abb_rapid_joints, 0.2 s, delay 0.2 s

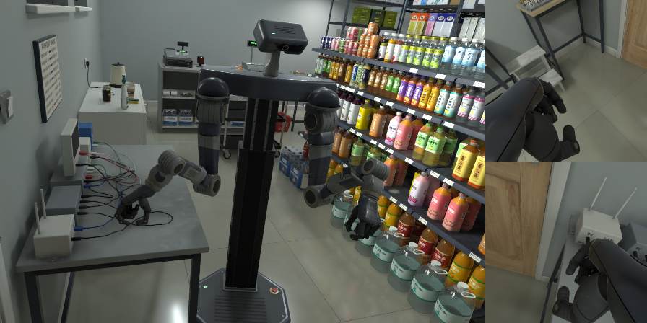R joints 9 6 17 115 -23 -85 59, 412 -421 116, 34 4 -94, 11 -99 0, 9, tips 18 29 106, 18 65 108, 6 43 74, -10 40 66, -21 39 60. L joints 32 16 -1 113 34 -100 -9, 441 269 155, 0 -34 -94, -100 0 0, 10, tips 18 -29 106, 18 -65 108, 6 -44 74, -10 -40 66, -21 -39 60. Torso joints 614. Base. Camera 1372 -163 752, -93 7 -37, 3 99 10
T_ROB_R: MoveAbsJ [8.8,6.3,16.9,115.2,-23.0,-85.3,58.8], vmax, fine, tool0;
T_ROB_R: g_MoveTo 9.5;
T_ROB_R: Set_thumb [17.9,29.5,106.0];
T_ROB_R: Set_index [17.8,64.5,107.7];
T_ROB_R: Set_middle [6.3,43.5,74.1];
T_ROB_R: Set_ring [-9.8,40.1,66.2];
T_ROB_R: Set_little [-21.1,39.4,59.9];
T_ROB_L: MoveAbsJ [31.7,15.9,-1.3,113.1,33.8,-99.7,-8.8], vmax, fine, tool0;
T_ROB_L: g_MoveTo 10.1;
T_ROB_L: Set_thumb [17.9,-29.3,106.1];
T_ROB_L: Set_index [17.7,-65.0,108.0];
T_ROB_L: Set_middle [6.4,-43.7,74.1];
T_ROB_L: Set_ring [-9.6,-40.4,66.4];
T_ROB_L: Set_little [-21.1,-38.7,59.8];
Set_torso [613.6];
Set_base [0.0,0.0,0.0];

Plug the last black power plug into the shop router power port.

T_ROB_R: MoveAbsJ [10.5,4.2,17.7,119.4,-9.9,-82.9,42.3], vmax, fine, tool0;
T_ROB_R: g_MoveTo 9.4;
T_ROB_R: Set_thumb [17.9,29.4,106.0];
T_ROB_R: Set_index [17.8,64.3,107.7];
T_ROB_R: Set_middle [6.3,43.5,74.3];
T_ROB_R: Set_ring [-9.9,40.0,65.5];
T_ROB_R: Set_little [-21.7,39.5,59.4];
T_ROB_L: g_MoveTo 10.3;
T_ROB_L: Set_thumb [18.1,-28.6,106.1];
T_ROB_L: Set_index [17.7,-64.8,108.0];
T_ROB_L: Set_middle [6.3,-43.8,74.3];
T_ROB_L: Set_ring [-9.7,-39.9,66.1];
T_ROB_L: Set_little [-20.9,-38.6,59.8];
